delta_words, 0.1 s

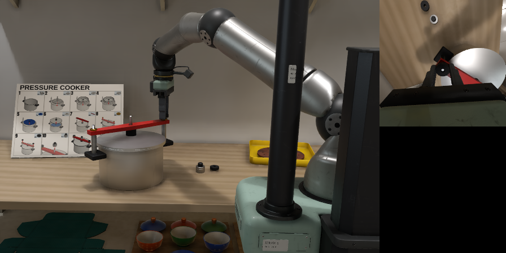R -83 293 1394, 0 100 0, -17 0 -99, 30. Base. Camera 498, 0 23 97, 100 -2 0

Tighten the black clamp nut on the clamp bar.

R right 0 cw 17 close 30 B500500500
